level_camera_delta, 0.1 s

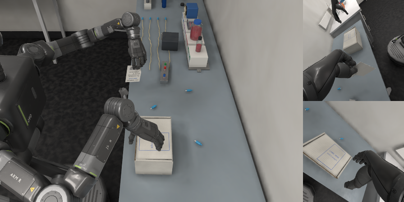R -25 777 541, -16 99 1, 98 16 11, 80, tips 15 -1 125, 21 94 126, 4 94 126, -13 95 122, -28 96 107. L -81 795 1006, 0 100 0, -26 0 96, 0, tips 15 -43 124, 21 -53 125, 4 -54 125, -12 -49 120, -28 -50 110. Base. Camera 1018, 0 72 69, 100 0 0

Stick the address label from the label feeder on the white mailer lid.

R507506499501487499488t500508500i500492500m500492500r500492500l500484503 L504494476497499501500t502486495i498510496m501506497r500500501l500500500 B500500500
